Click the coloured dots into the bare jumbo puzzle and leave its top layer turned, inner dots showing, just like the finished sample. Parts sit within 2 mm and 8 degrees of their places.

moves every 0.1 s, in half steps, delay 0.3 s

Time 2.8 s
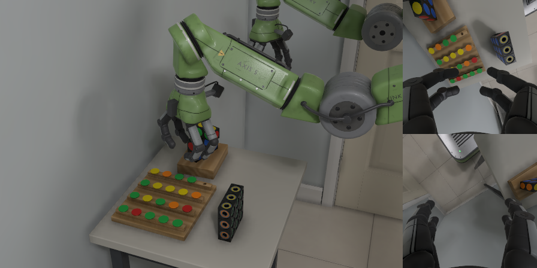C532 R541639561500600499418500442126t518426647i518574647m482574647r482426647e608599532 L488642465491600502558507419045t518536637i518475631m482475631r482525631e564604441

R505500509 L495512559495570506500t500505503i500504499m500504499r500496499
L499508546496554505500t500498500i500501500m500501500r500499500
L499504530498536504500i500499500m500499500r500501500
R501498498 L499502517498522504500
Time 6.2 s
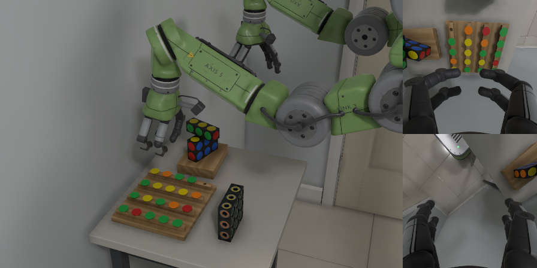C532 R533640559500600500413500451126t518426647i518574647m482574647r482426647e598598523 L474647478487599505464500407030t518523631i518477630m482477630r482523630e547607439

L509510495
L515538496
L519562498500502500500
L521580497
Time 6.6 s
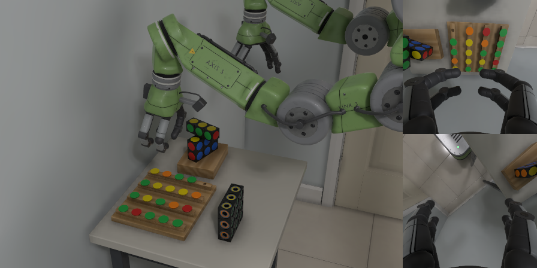C532 R533640559500600500413500451126t518426647i518574647m482574647r482426647e598598523 L475646478488599505464500407030t518523631i518477630m482477630r482523630e547606439

L520580496499502502500
L518580495
L515576496
L510564498
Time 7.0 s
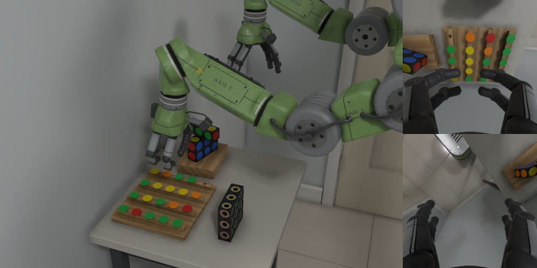C532 R533640559500600500413500451126t518426647i518574647m482574647r482426647e598598523 L478659478488599505463500407030t518523631i518477630m482477630r482523630e551611438

L507548499
L504532500
L503520499
L501508498
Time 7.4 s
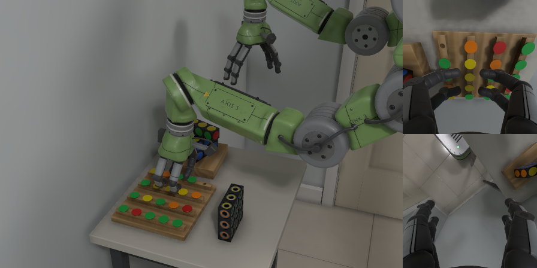C532 R533640559500600500413500451126t518426647i518574647m482574647r482426647e598598523 L481674477487599504463499407030t518523631i518477630m482477630r482523630e555616436

hold
hold
hold
L500502500t500495500i500505500m500505500r500495500
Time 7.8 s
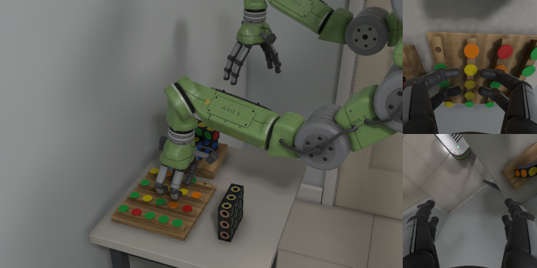C532 R533640559500600500413500451126t518426647i518574647m482574647r482426647e598598523 L481678477487599504463499407030t518523631i518477630m482477630r482523630e556617436

L498508499i500510500m500510500r500490500
Lt500495500i500505500m500505500r500493500
L501502498t500497500i500505500m500505500r500495500
Lt500498500i500500501m500503500r500497500
Lt500502500i500501500m500501500r500499500
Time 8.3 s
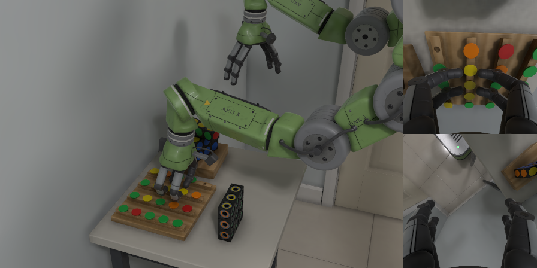C532 R533640559500600500413500451126t518426647i518574647m482574647r482426647e598598523 L481679477487599505463500407020t518519631i518483631m482483631r482517631e556617436

Lt500500498i500505497m500503498r500497498
Lt500499498i500506497m500504498r500496498
Lt500496499i500507498m500505498r500494498
Lm500504499
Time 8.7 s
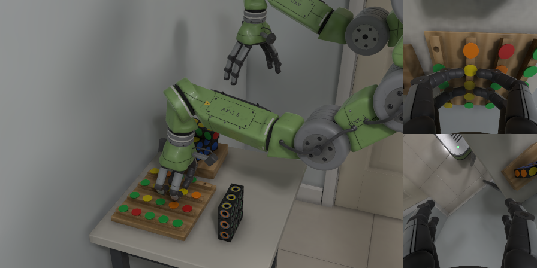C532 R533640559500600500413500451126t518426647i518574647m482574647r482426647e598598523 L481679477487599505463500407019t518518631i518484631m482486630r482514630e556617436

Lt500496499i500507498m500504499r500496499
Lm500502499
L501500498i500508497
L501496498
